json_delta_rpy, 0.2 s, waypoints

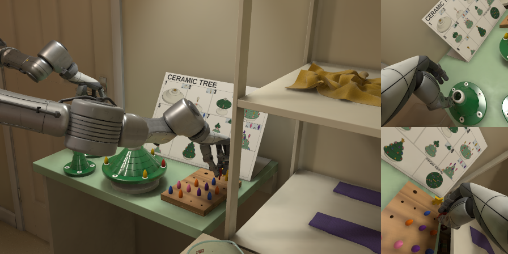R 813 -345 78, 12 -19 -97, 98 19 9, 4, tips 17 41 134, 26 62 135, 7 61 135, -11 45 63. L 626 147 151, 0 0 -100, -100 -1 0, 43, tips 14 -21 134, 26 -80 136, 7 -80 135, -11 -43 71. Base. Camera 86 -1229 655, 54 76 -36, 82 -57 2

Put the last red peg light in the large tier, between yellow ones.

{"right": {"position": {"x": -36.9, "y": 22.5, "z": 23.9}, "rotation": {"roll": 0.6, "pitch": 0.4, "yaw": 16.7}, "grip": 0.00, "thumb": {"thumb_x": 0.0, "thumb_y": 9.5, "thumb_z": -3.0}, "index": {"index_x": -0.9, "index_y": -3.6, "index_z": -1.2}, "middle": {"middle_x": -0.9, "middle_y": -3.8, "middle_z": -2.2}, "ring": {"ring_x": 0.0, "ring_y": 1.4, "ring_z": -2.5}}, "left": {"position": {"x": -0.1, "y": -0.4, "z": 0.2}, "thumb": {"thumb_x": -0.3, "thumb_y": 0.0, "thumb_z": -0.1}, "index": {"index_x": 0.2, "index_y": -0.5, "index_z": -0.7}, "middle": {"middle_x": 0.0, "middle_y": 0.1, "middle_z": 0.0}, "ring": {"ring_x": 0.0, "ring_y": -0.5, "ring_z": 0.3}}, "base": {"forward": 0.2, "left": -0.2, "turn_left": 0.0}}
